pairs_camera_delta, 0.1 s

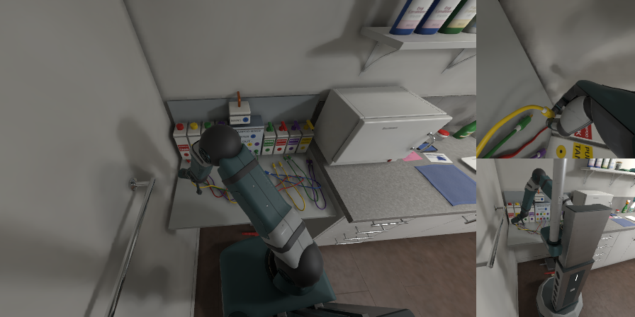R -269 89 901, 7 8 99, -99 -11 8, 1, tips 14 36 123, 16 59 124, 7 45 63. Base. Head -10 49. Camera 1661, 0 -65 -76

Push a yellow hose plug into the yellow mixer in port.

position x=-12 y=+34 z=-4 rotation rx=-2.5 ry=-1.1 rz=+0.3 grip=-1 thumb thumb_x=+3 thumb_y=+10 thumb_z=-3 index index_x=+1 index_y=-8 index_z=-3 middle middle_x=+0 middle_y=+0 middle_z=+0 | head pan=-0.1 tilt=+0.0
